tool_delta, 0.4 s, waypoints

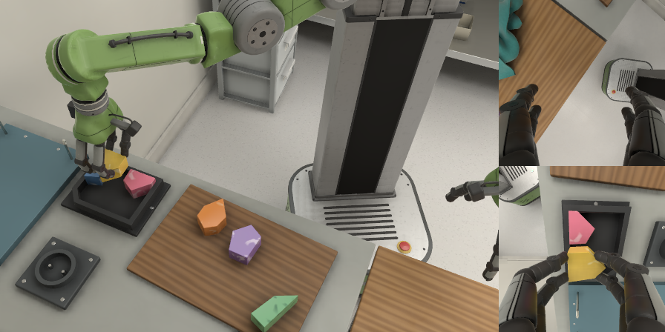R -278 770 620, -2 100 -1, -37 -2 -93, 36, tips 18 -26 146, 18 26 146, -18 28 147, -18 -28 146. L 381 725 428, -16 99 -2, -16 -1 99, 126, tips 18 74 147, 18 -74 147, -18 -74 147, -18 74 147. Base. Camera 852, 0 79 62, 100 0 0

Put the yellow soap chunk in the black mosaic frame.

R500498505503502498485t500513496i500484495m500480494r500519494 L498500500500500500500 B500500500
